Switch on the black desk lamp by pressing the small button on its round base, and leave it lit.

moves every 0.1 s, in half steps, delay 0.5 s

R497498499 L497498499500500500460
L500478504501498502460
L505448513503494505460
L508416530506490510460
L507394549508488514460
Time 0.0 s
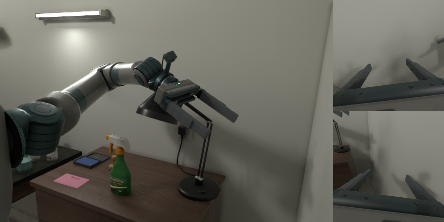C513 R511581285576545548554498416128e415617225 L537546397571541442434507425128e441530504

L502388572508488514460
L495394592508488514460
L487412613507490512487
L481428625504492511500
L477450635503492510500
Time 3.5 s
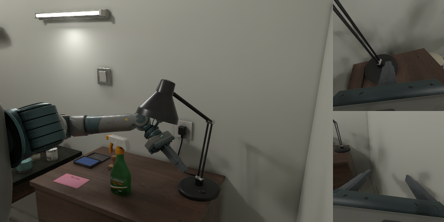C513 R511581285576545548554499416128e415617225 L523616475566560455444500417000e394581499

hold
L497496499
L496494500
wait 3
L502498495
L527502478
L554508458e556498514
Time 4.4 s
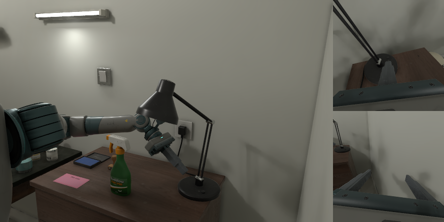C513 R511581285576545548554499416128e415617225 L523616474566560456444500417000e394581499

L581522441e581500519
L588538437e594504516
L570544449
L544544468
L517536486
L503528494
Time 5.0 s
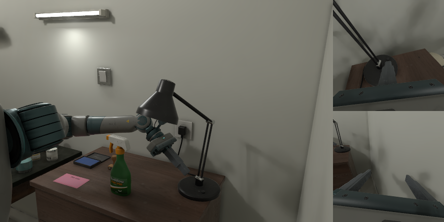C513 R511581285576545548554498416128e415617225 L525616473566560456444500417000e397581500

L499522498
L497520499
L497514499
L497508499
hold
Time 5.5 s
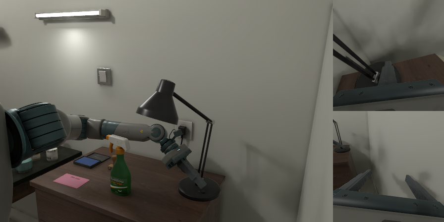C513 R511582285576545548554499416128e415617225 L540625463566560455444500417000e411582502

hold
L498490501e503498501
L493472504e499490503
L476454518e478488501
L453440535e455486498
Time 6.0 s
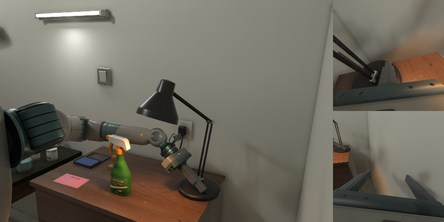C513 R511581285576545548554498416128e415617225 L540628462567560455444500417000e411583502

L435430555e437488494
L427422566e433488492
L429418574
L434416574500500500540
L440424565500500500540
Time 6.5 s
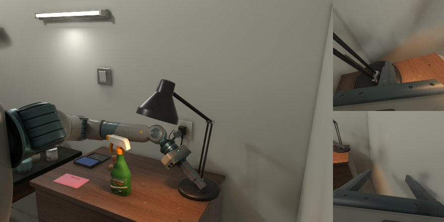C513 R511582285576545548554499416128e415617225 L539624464566560456444500417000e410582502

L451436552500500500540
L467458532500500500540
L484476516499500498540
L493490504499500498540
L498496501500500500540
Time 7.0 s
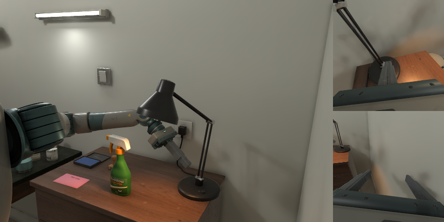C513 R511581285576545548554498416128e415617225 L525609478566560456445500417015e397579501

L497498499500500500519
hold
hold
hold
hold
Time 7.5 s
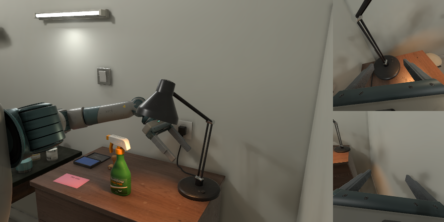C513 R511581285576545548554499416128e415617225 L520602484567560456445500417120e392576500

hold
hold
hold
hold
hold
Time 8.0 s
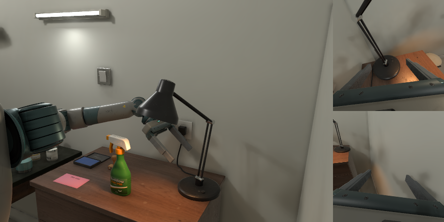C513 R511581285576545548554499416128e415617225 L520602484567560456445500417128e392576500

hold
hold
hold
hold
hold
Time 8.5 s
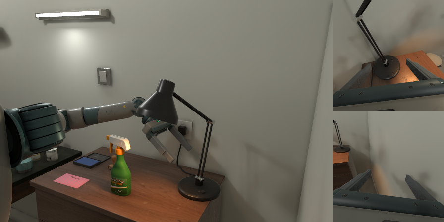C513 R511581285576545548554499416128e415617225 L520602484567560456445500417128e392576500

done
